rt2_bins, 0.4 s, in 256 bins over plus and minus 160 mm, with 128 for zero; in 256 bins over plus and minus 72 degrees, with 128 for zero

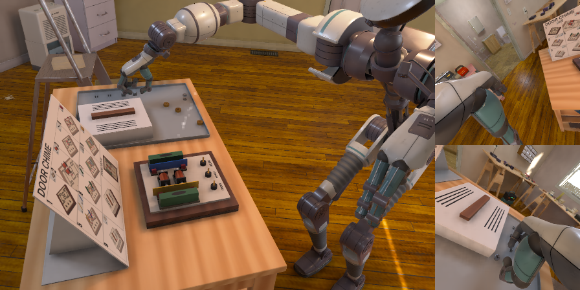R 582 -733 53, 0 0 -100, 92 -40 0, 13, tips 24 34 134, 26 82 135, 9 54 93. L 617 291 294, 0 0 -100, -100 -9 0, 119, tips 22 14 152, 30 -130 154, 6 -130 154. Base. Camera 1180 470 732, -54 -62 -57, -78 63 5

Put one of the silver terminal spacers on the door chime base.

0 127 128 118 128 128 128 226 128 128 128 128 128 128 128 128 128 128 128 128 128 128 128 0 128 128 128 128 128 128 128 128 128 128 128 128
